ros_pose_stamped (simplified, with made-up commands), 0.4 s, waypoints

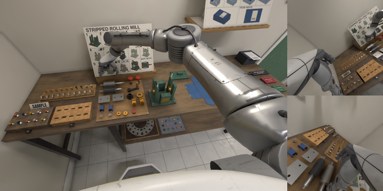R 711 123 120, -1 2 -100, -3 100 2, 59, tips 10 0 133, 16 103 136, 7 47 80, -11 43 71. L 435 517 445, 0 0 -100, -100 0 0, 104, tips 9 10 133, 25 -112 135, 6 -113 135, -11 -113 131. Base. Head -9 51. Camera 130 -8 602, 61 -10 -78, -16 -99 0
right_pose: {position: {x: 0.7113, y: 0.1232, z: 0.1203}, orientation: {x: 0.014, y: -1.000, z: -0.009, w: 0.005}}
right_gripper: {position: 0.0591}
right_thumb: {thumb_x: 0.0103, thumb_y: -0.0002, thumb_z: 0.1335}
right_index: {index_x: 0.0163, index_y: 0.1028, index_z: 0.1357}
right_middle: {middle_x: 0.0067, middle_y: 0.0472, middle_z: 0.0804}
right_ring: {ring_x: -0.0108, ring_y: 0.0433, ring_z: 0.0714}
left_pose: {position: {x: 0.4348, y: 0.5174, z: 0.4447}, orientation: {x: 0.707, y: -0.707, z: -0.001, w: 0.001}}
left_gripper: {position: 0.1037}
left_thumb: {thumb_x: 0.0088, thumb_y: 0.0099, thumb_z: 0.1331}
left_index: {index_x: 0.0249, index_y: -0.1125, index_z: 0.1348}
left_middle: {middle_x: 0.0065, middle_y: -0.1125, middle_z: 0.1353}
left_ring: {ring_x: -0.0114, ring_y: -0.1133, ring_z: 0.1313}
base: {forward: 0.0000, left: 0.0000, turn_left: 0.000}
head: {pan: -0.158, tilt: 0.897}

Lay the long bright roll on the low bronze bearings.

right_pose: {position: {x: 0.7243, y: 0.1436, z: 0.0671}, orientation: {x: 0.008, y: -1.000, z: -0.010, w: 0.002}}
right_gripper: {position: 0.0590}
right_thumb: {thumb_x: 0.0102, thumb_y: 0.0000, thumb_z: 0.1337}
right_index: {index_x: 0.0163, index_y: 0.1030, index_z: 0.1357}
right_middle: {middle_x: 0.0069, middle_y: 0.0473, middle_z: 0.0806}
right_ring: {ring_x: -0.0115, ring_y: 0.0432, ring_z: 0.0715}
left_pose: {position: {x: 0.4348, y: 0.5168, z: 0.4453}, orientation: {x: 0.707, y: -0.707, z: 0.000, w: 0.002}}
base: {forward: -0.0002, left: -0.0001, turn_left: 0.000}
